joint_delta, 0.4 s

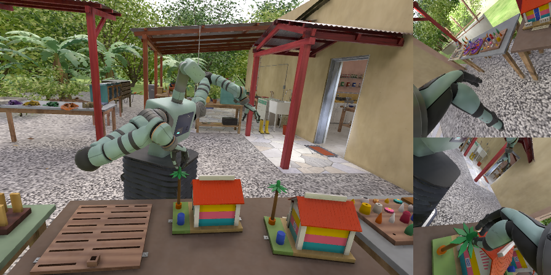R joints -17 64 49 138 145 -101 -6, 290 -326 921, 4 7 -100, 37 92 8, 13, tips 12 27 104, 21 54 106, 5 51 105. L joints 41 137 -24 129 119 -45 49, 435 353 1020, 0 0 -100, -100 0 0, 81, tips 13 10 103, 18 -89 104, 3 -90 105. Torso joints 156. Base. Camera 679 -1042 1280, -35 90 -27, 92 38 6

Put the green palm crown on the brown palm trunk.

R494559570484572499534515t501492500i499506500m500508500 B500500500
